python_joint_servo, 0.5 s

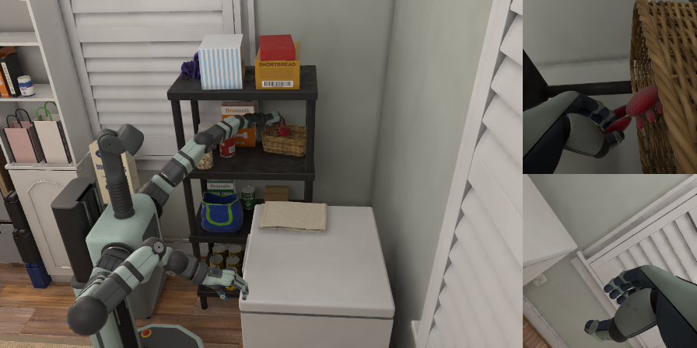R joints 155 66 62 137 72 14 -28, 459 -259 187, 38 -5 -92, 92 9 37, 44, tips 12 11 105, 17 68 105, 4 68 105, -10 68 102. L joints 132 39 -52 40 -15 -3 -27, 519 809 246, 13 78 -61, -90 -17 -41, 6, tips 13 -34 102, 18 -52 105, 3 -52 105, -11 -50 102. Torso joints 584. Camera 641 -1144 1127, -9 85 -51, 100 9 -3
right.servo_j([2.703, 1.156, 1.089, 2.394, 1.254, 0.249, -0.483])
right.gripper.move(0.044)
right.move_thumb(0.012, 0.011, 0.105)
right.move_index(0.017, 0.068, 0.105)
right.move_middle(0.004, 0.068, 0.105)
right.move_ring(-0.010, 0.068, 0.102)
left.servo_j([2.310, 0.684, -0.911, 0.696, -0.262, -0.054, -0.474])
left.gripper.move(0.006)
left.move_thumb(0.013, -0.034, 0.102)
left.move_index(0.018, -0.052, 0.105)
left.move_middle(0.003, -0.052, 0.105)
left.move_ring(-0.011, -0.050, 0.102)
torso.move(0.584)

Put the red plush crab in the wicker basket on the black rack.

right.move_middle(0.004, 0.067, 0.105)
left.servo_j([2.259, 0.729, -0.923, 0.681, -0.355, -0.063, -0.541])
left.gripper.move(0.000)
left.move_thumb(0.014, -0.053, 0.093)
left.move_index(0.017, -0.038, 0.099)
left.move_middle(0.003, -0.045, 0.102)
left.move_ring(-0.010, -0.047, 0.101)
